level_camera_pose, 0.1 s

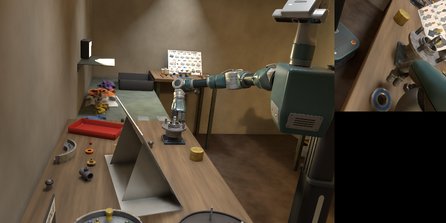R 116 520 1481, 0 100 -1, 1 -1 -100, 62, tips 15 8 124, 24 85 125, 6 85 125, -10 40 66, -22 39 59. Base. Camera 555, 2 29 96, 100 -8 0
R529630620500600499501499400062t500500500i500500500m500500500r500500500l500500500 B500500500

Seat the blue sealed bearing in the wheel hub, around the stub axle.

R529633620500600499501499400062l501500500
